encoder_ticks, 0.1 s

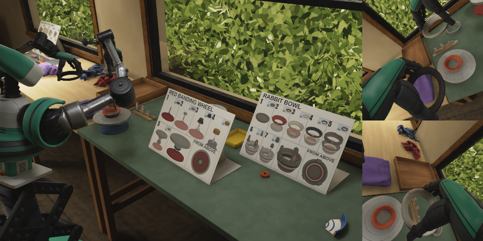R joints 116 40 -70 90 -93 82 -159, 576 -98 1126, 2 1 -100, 86 51 3, 96, tips 15 -13 123, 21 106 124, 4 105 126, -12 103 122, -28 100 104. L joints 121 38 -67 117 84 -100 65, 436 49 1124, 1 0 -100, -98 22 -1, 96, tips 15 15 121, 21 -109 123, 4 -108 124, -13 -106 122, -27 -98 106. Torso joints 177. Base. Camera -748 -1305 1713, 76 47 -45, 50 -86 -6
3372,2503,1248,3075,995,2986,244,96,15,-13,123,21,106,124,4,105,126,-12,103,122,-28,100,104,3426,2483,1286,3377,3008,915,2786,96,15,15,121,21,-109,123,4,-108,124,-13,-106,122,-27,-98,106,177,0,0,2048

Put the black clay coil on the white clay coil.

3371,2506,1249,3076,996,2986,243,88,14,10,128,19,94,128,5,100,126,-12,101,123,-28,101,104,3428,2479,1286,3376,3007,914,2787,94,12,-3,124,20,-99,126,4,-100,126,-12,-98,124,-27,-98,106,177,6,26,2046
